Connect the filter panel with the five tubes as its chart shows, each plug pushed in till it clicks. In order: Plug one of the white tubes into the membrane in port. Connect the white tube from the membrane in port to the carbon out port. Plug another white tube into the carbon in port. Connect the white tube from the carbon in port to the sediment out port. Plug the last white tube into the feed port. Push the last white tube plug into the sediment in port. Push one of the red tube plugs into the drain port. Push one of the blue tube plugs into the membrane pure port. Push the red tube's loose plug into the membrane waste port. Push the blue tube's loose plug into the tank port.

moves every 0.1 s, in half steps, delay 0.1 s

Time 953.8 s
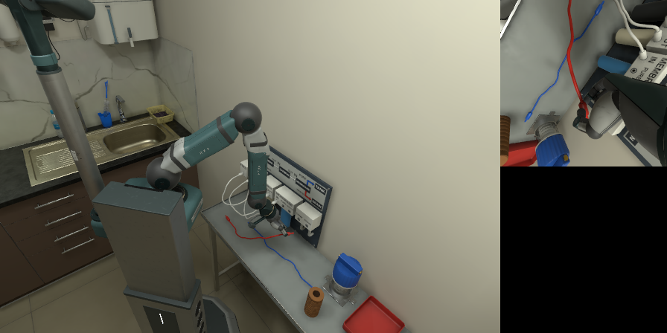C536 R542736447570554452502565576003t518534606i518558607m507545562e493599450

R514490516472456513500i502491496
R515496512472454513500t500507496i501493496
R521504511474456513500t499504498i500496498
R538520506481466510500t499503499
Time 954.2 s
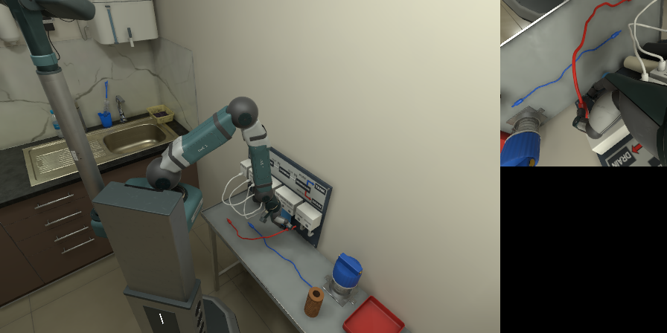C536 R546734451579552467472578556003t518534606i519558607m507545562e492598451

R552532504487478507500
R550530506494490503500
R539518509498496502500t500504498
R521508507t500503498
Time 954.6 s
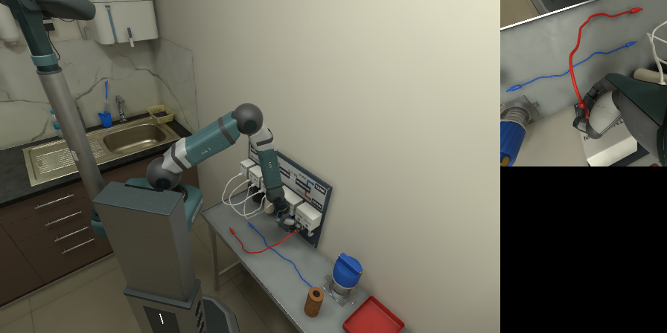C536 R556740453581554474461580545003t518533607i519558608m507545562e497605452

hold
hold
hold
hold
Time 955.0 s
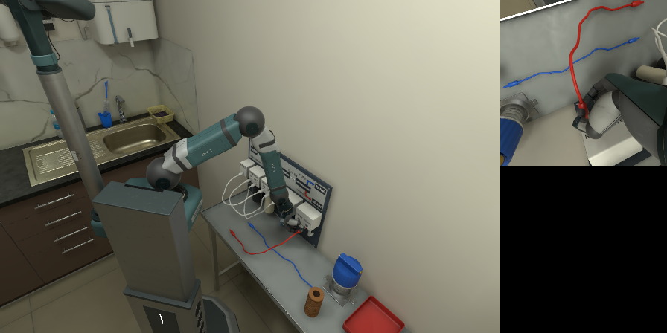C536 R558740453581554475461580545003t518533606i519558608m507545562e498606452

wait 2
R503500508500498500500
R506502515
R511502513500498500500
R513500510500498500500
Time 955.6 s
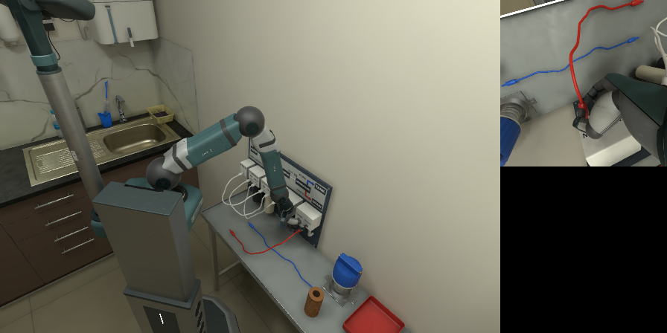C536 R559741455581554476460580544003t518533606i519558608m507545562e498606453

R515498510
R513496508
R509498505
Rt499504498i501494497
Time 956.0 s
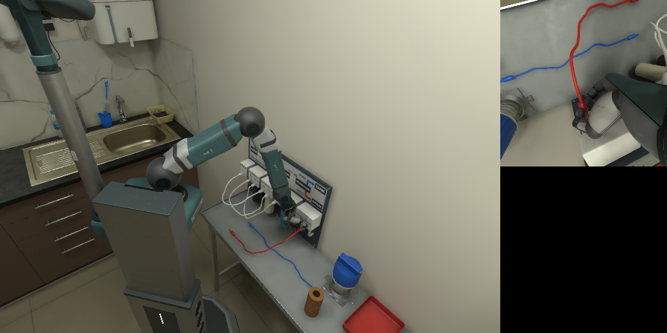C536 R561740457581554476460580544003t519533606i519558607m507545562e498607454

Rt498505498
Rt498507497i501493497
Ri501492496
Rt499511494i502489494m500500501
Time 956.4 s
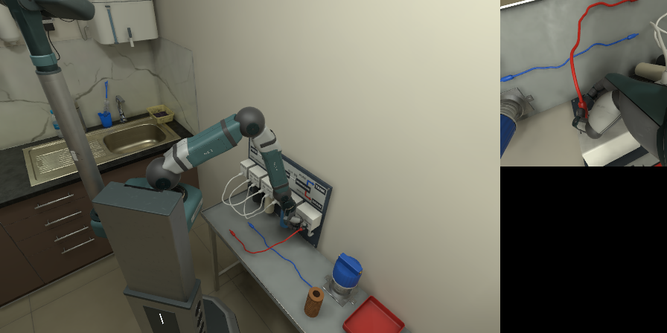C536 R561740457581554476460580544003t519533606i519558607m507545562e498607454

R510498503t501518489i504483489
R512498503t501522487i505480486
R513498506i505479486
R515496506500498498500t500522486
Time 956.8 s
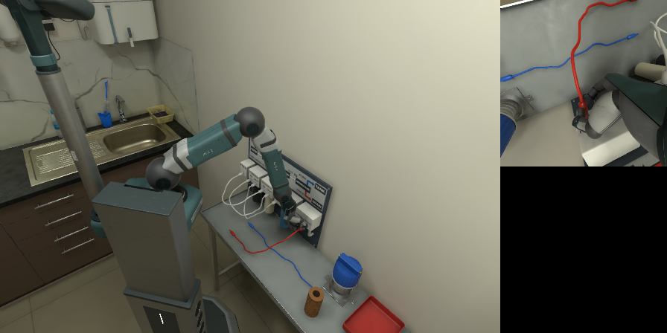C536 R562740457581554476459580544002t519534606i519558606m507545563e498607454

R515496506m500500499
R512496503
R513494506
R515494506
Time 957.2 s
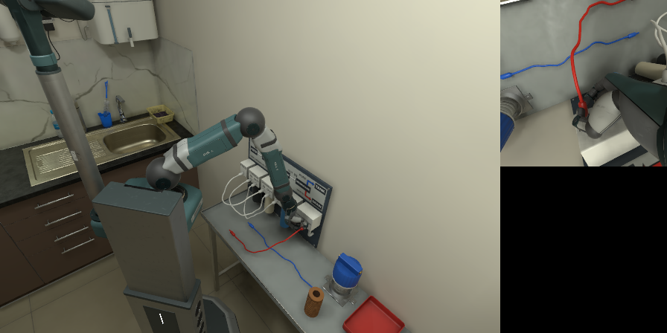C536 R563740458581554477459580544002t519534606i518558607m507545563e498608454

hold
hold
R510496501t499514492i503485491
R504496498t500504498i501496498
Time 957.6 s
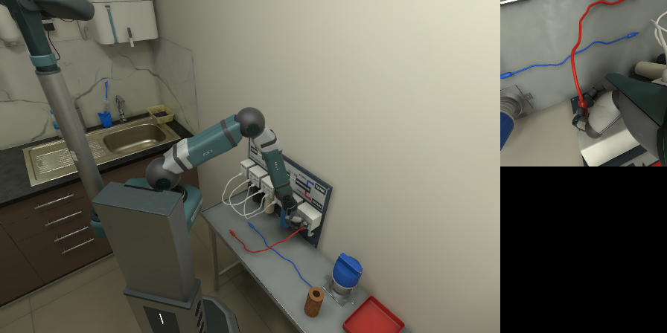C536 R563740458581554477459580543002t520535606i518558607m507545562e498608454

R499496494500502500500t500498500i500501500
R491498491t500496501i499503500
R482502486500502500500t500495501i499504500
R474504483500502500500t498504499i500496499m500498512
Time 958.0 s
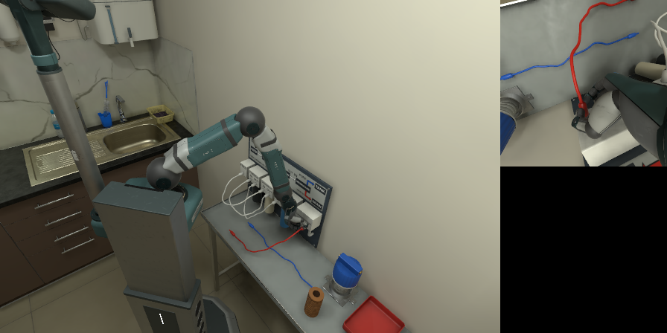C536 R561740457581553476460580544007t520531607i518561608m507545562e498607454

R478504485500502500500t499513494i502489495m500498509
R487502490500502500500t501521489i504482490m500499505
Rt499501501i500498501m499501504
Rt500501500i500497500m499500503
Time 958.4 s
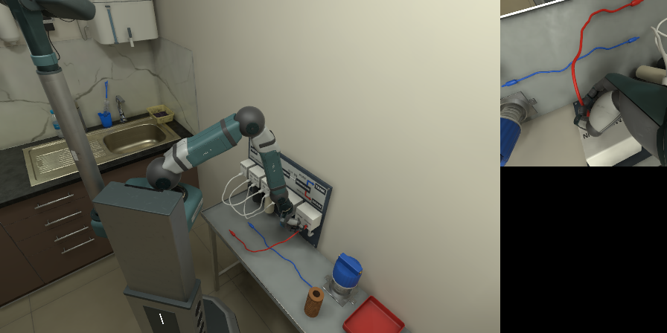C536 R558741454581553475461580544000t518538605i519555606m507543571e498606453

R496500500t501510494i502488493m500501500
Rt503521486i505479485m500500497
R500502502t503523484i505478483
Ri504478483m500500497
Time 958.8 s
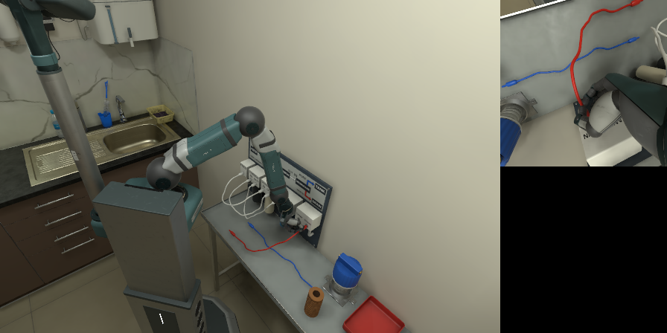C536 R558741454581553475461580544000t518538605i519554607m506543570e498606453

R502498502i505478483m500500497
R507498505m500500497
R511498507i505477482m500500497
R515498508t504523484m500500497
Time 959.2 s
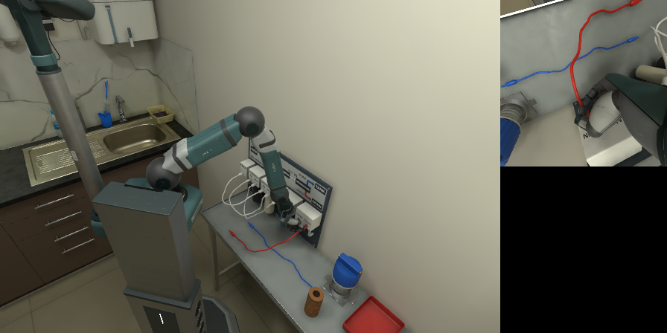C536 R559741455580554475460580545000t518539605i519554607m506544567e498606453

R519498506500498498500m500500497
R521498507m500500497
R525496509m500501498
R529496509i505477483
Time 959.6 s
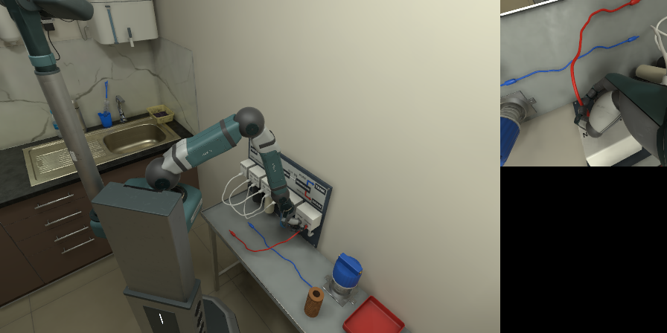C536 R559741455581554475460580545000t518538605i519554607m506544563e498607453

R533496512m500501499
R529500509
hold
R529498509t503523485
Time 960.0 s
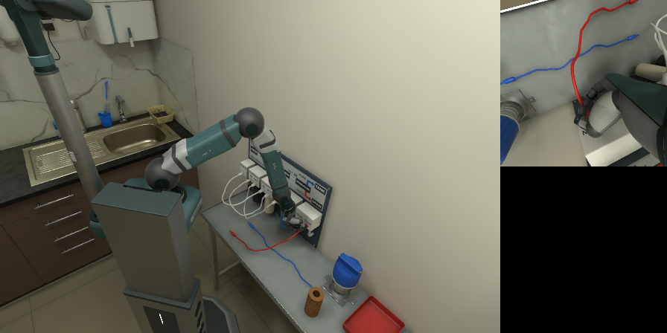C536 R560740456581554476460580545000t518538604i519554606m506545563e498607453

hold
hold
hold
R524498505t502521487i504480486m500500501
R518498500t501510496i502492495m500499505
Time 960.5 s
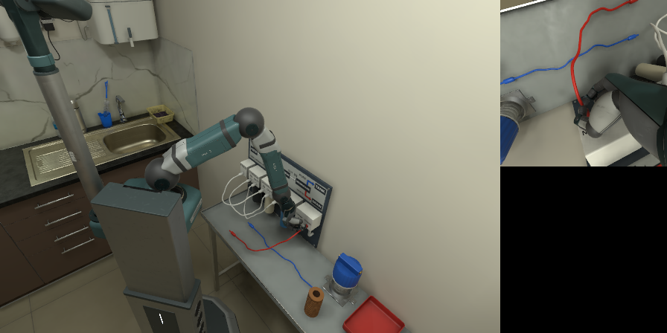C536 R560741456581554476460580545000t518538604i519554606m506545563e498607453

R512498497498500500500t500496501i499506500m500498508
R503496494t499490503i498512501m500500507
R482484498500500500500t497488504i494513501m500500506
R457472509500498500500t498490503i497509501m500500505
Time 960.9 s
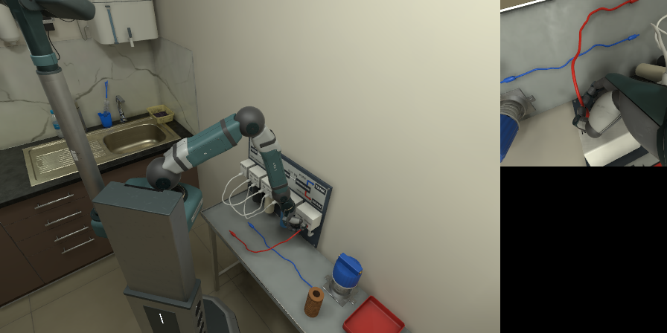C536 R559739456581553476460580544008t518531607i519564607m506544571e497605453

R434460528502496500500t499497500i498502500
R422458549506496501500
R423464573510500499500i500498500
R425474590514502500500
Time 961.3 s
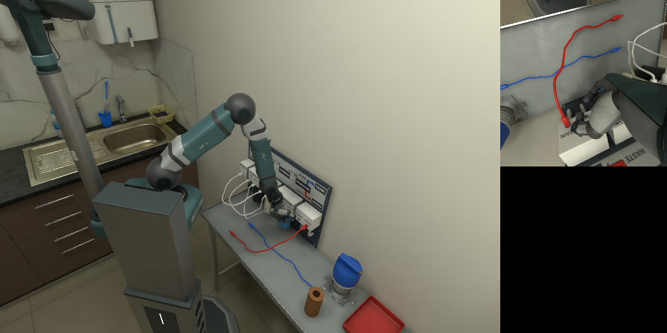C536 R543731466582554480460579547012t517527607i517566607m506543574e488594459

R426478598516500502500
R426478602516500502500t500501500
R426478602518500500500
R426478602520500498500
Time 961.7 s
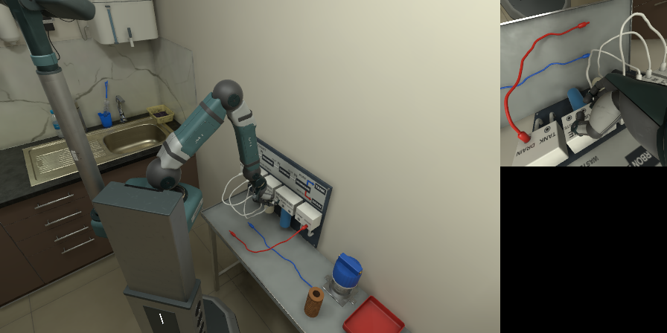C536 R527726487581556486460572556011t517528607i517566608m506543574e478589470

R424480602524500499500
R424480602526500499500
R424480602526498501500
R428480598528498501500
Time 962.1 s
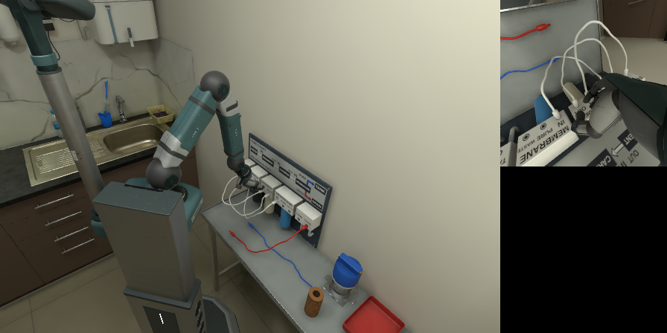C536 R511721508582558496460561569011t517528607i517566608m506543574e467585479

R438484583524498503500
R450486565520498502500
R471492539
R488498515504500500500
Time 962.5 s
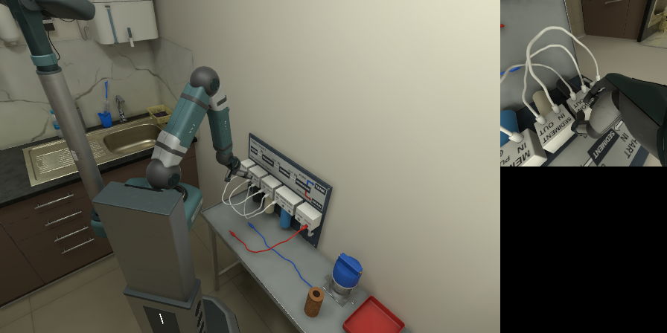C536 R501718521581559505459550576011t517528607i517566608m506543574e460585483

hold
hold
R500500502500500500500
hold
R500500500 B498500503
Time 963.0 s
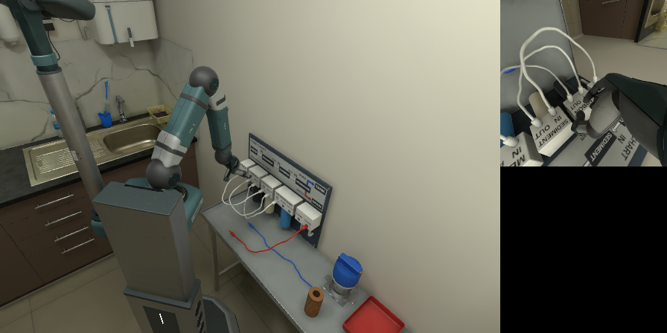C536 R501718522581559505459550576011t517528607i517566608m506543574e460585484

B494500512
B487500524
B480499537
R496498498 B474499549
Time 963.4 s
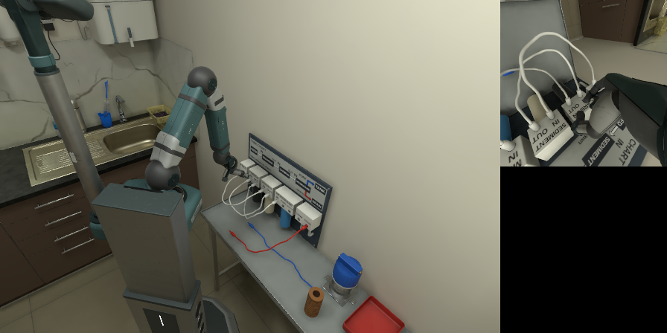C536 R495718522580559509455550574011t517528607i517566608m506543574e455585481

B470498558
B466498565
R500500500 B463498569
B461497573
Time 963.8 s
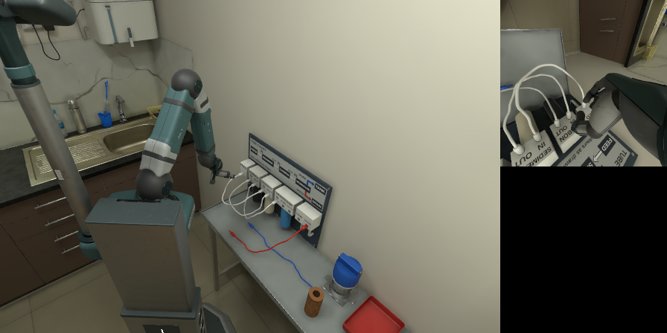C536 R474718520577559524442550565011t517528607i517566608m506543574e441585472

B460497576
B460497573
B462497569
B465498564
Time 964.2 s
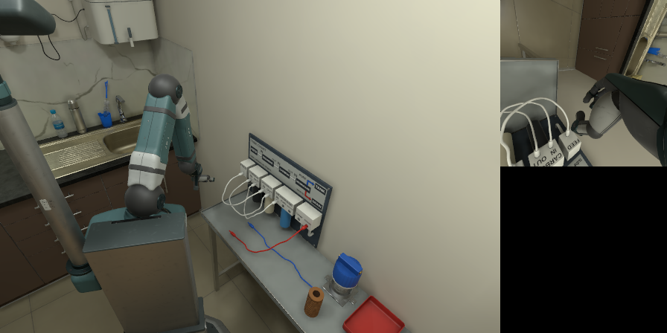C536 R449718512570559541429550550011t517528607i517566608m506543574e428585458

B470498556
B475498547
B480499537
B486499524
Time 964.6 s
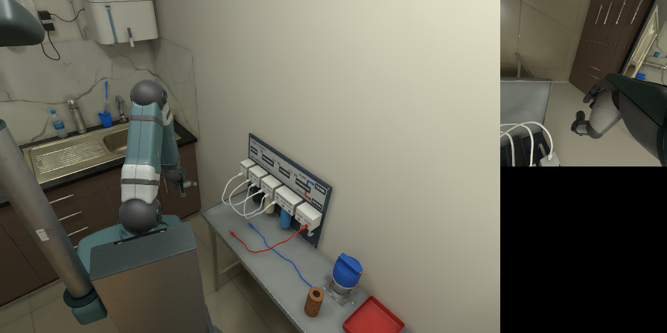C536 R431718502561559553421550536011t517528607i517566608m506543574e421585447

R502500502 B493499513
R502500502 B499499502
B501499493
B500499486
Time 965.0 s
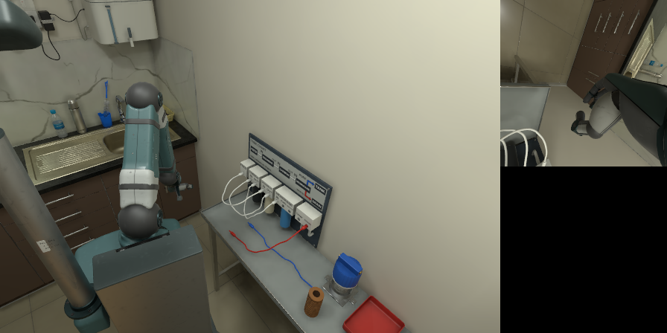C536 R430718500561559554421550535011t517528607i517566608m506543574e421585445

B500499479
R502500498 B500499471
B500499464
B500499458
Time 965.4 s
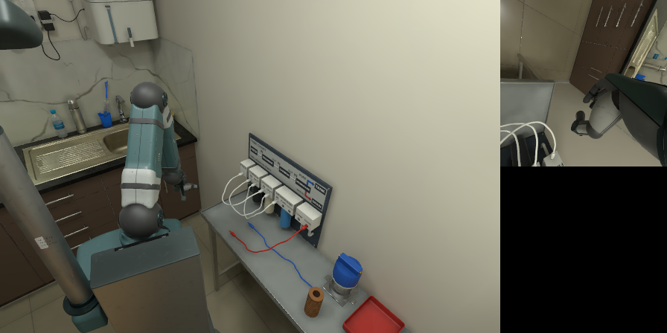C536 R441718500565559548424550542011t517528607i517566608m506543574e427585445

B500499452
B500499446
B500499440
R502500500 B500499436
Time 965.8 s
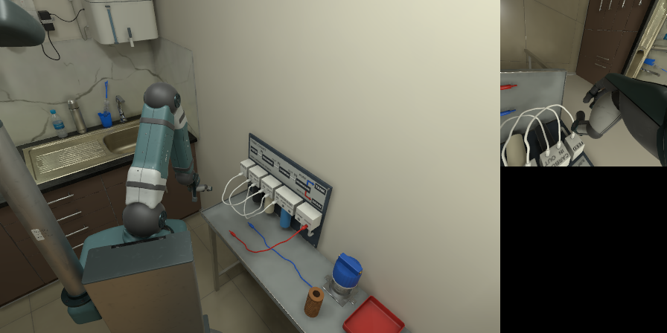C536 R458718497571559538431550552011t517528607i517566608m506543574e438585445

B499499431
B499499427
B499499424
B500499422
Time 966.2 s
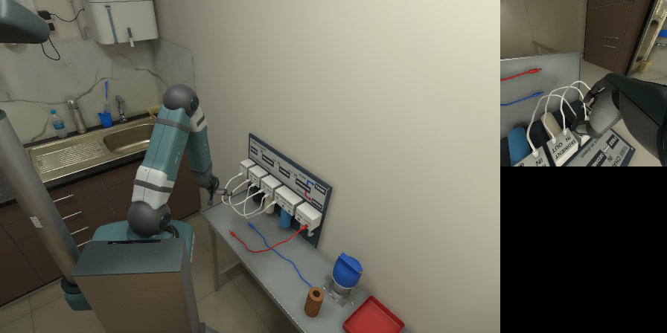C536 R484718487578559522444550566011t517528607i517566608m506543574e453585440

B500499420
B499499418
B499499417
B499499417
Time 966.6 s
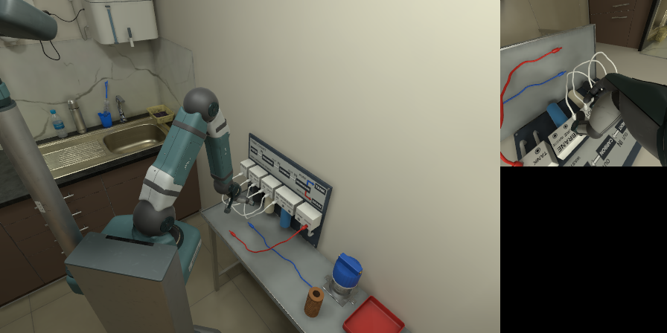C536 R509718470581559502462550578011t517528607i517566608m506543574e468585432

B499499418
B499499419
B499499421
B499499423
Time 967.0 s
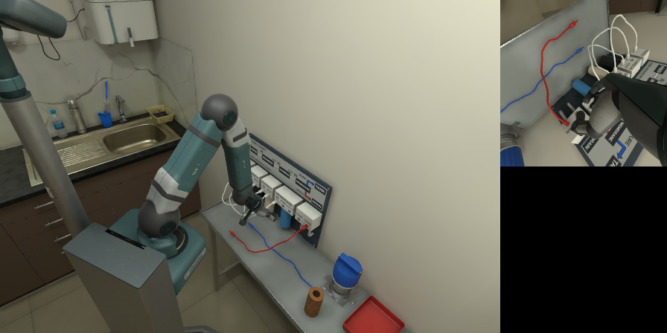C536 R530718446579559482482550585011t517528607i517566608m506543574e481585420

B499499426
B499499430
B499499435
B499499439
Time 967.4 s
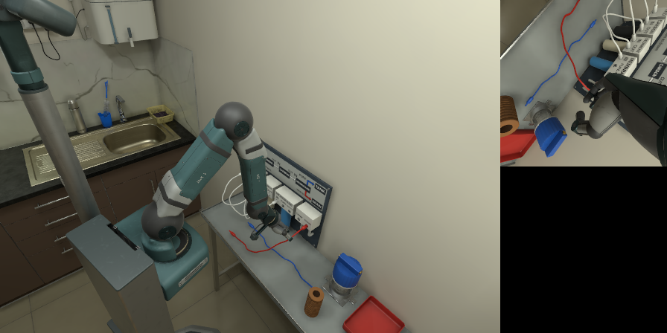C536 R543718422573559465501550587011t517528607i517566608m506543574e489585407

B499499444
B499499450
B499498455
B499498461
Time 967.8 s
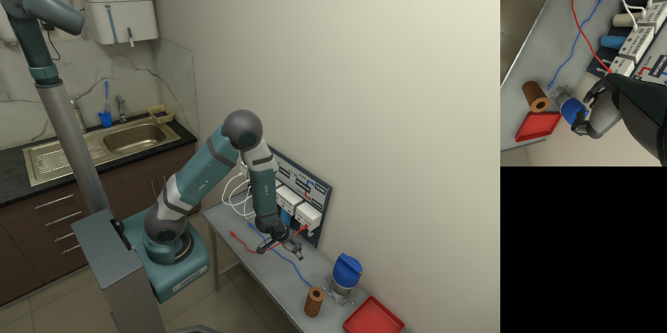C536 R548718402566559453516550585011t517528607i517566608m506543574e493585397

R500500500 B499498469
B499498476
B499498483
R500500502 B499498489
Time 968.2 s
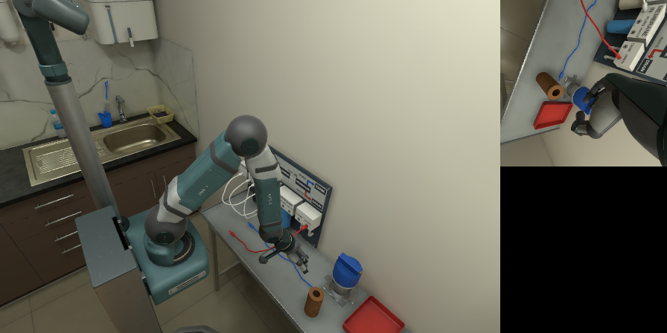C536 R550718391562559448523550583011t517528607i517566608m506543574e494585392

hold
hold
hold
R485506510503502512500 B500500500
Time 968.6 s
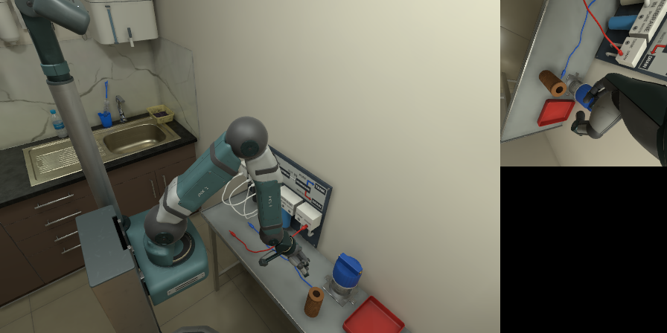C536 R550718389561559447524550583011t517528607i517566608m506543574e494585391

R467514522507506527500
R449524536510514537500
R438534551513520546500
R430542564512528548500
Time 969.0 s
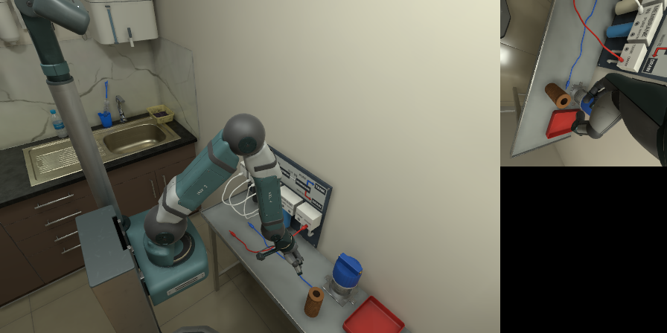C536 R541723395543573447520550584011t517528607i517566608m506543574e492584395

R429548574511536546500
R430552580509542539500
R433556587506546531500
R437558589505552523500
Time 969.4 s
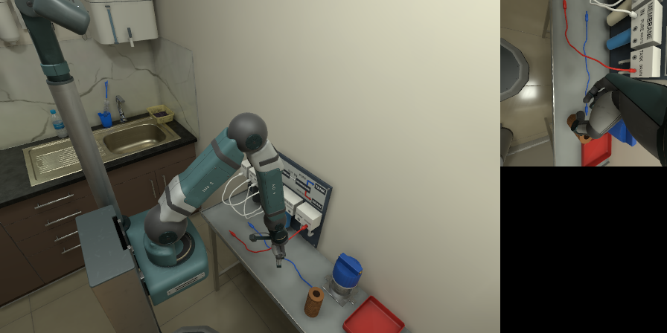C536 R524734410502585447528551582011t517528607i517566608m506543574e497591407

R441558590506556517500
R445558588507558509500
R447556586509560505500
R451554587512560501500
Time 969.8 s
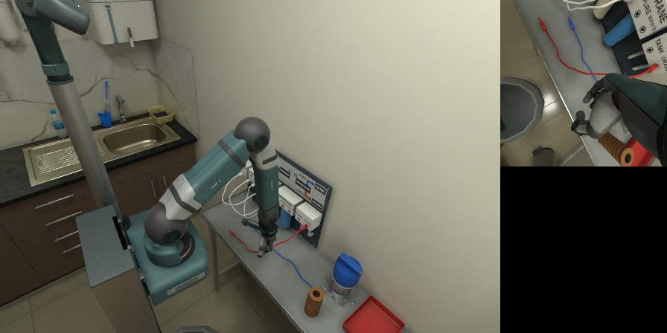C536 R511747429471586457554552567011t517528607i517566608m506543574e498602423

R454554585514560500500
R455556587516560500500
R457558590520558498500
R460556596527554497500
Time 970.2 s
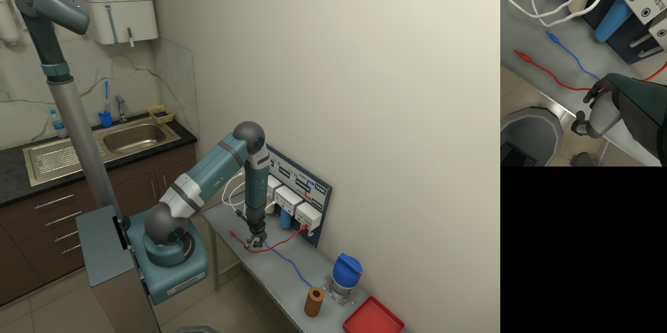C536 R500759449456588483578547542011t517528607i517566608m506543574e495614438

R464554598531548496500
R474552600539536491500
R486548601548522484500
R503538593551506476500
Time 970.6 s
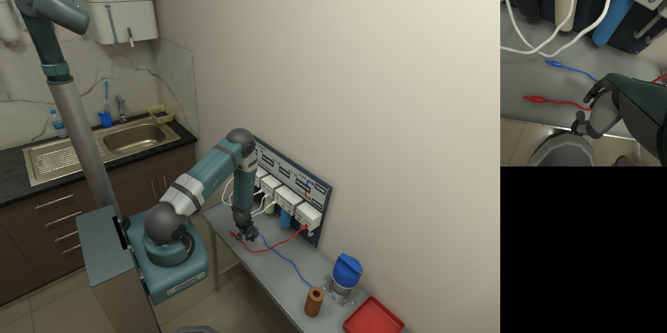C536 R494771472461590519590534526011t517528607i517566608m506543574e488629452

R520528585548494467500
R539522581542492465500
R551520577536494470500
R549514560522498481500
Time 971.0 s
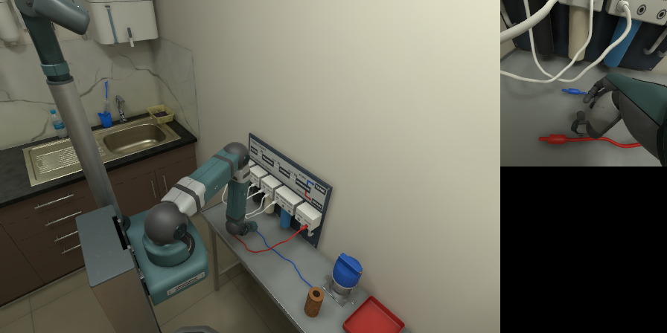C536 R500778492478586547594504535011t517528607i517566608m506543574e486647455

R542508539511500489500
R528502517
R512500503
hold
